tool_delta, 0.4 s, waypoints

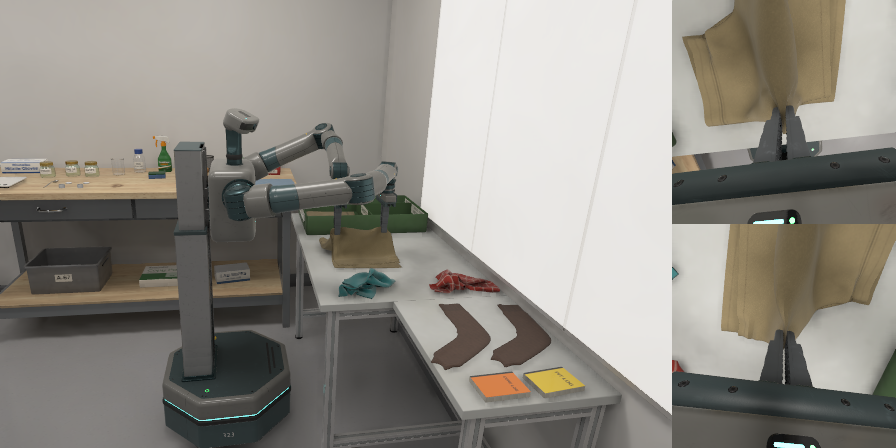R 230 633 1885, 0 100 0, -20 0 98, 4. L 29 636 1844, 0 100 0, 20 0 -98, 7. Base. Camera 1536, 1 31 95, 100 -4 0

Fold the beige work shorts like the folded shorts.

R499505550499500500502 L500500545501500500498 B500500500
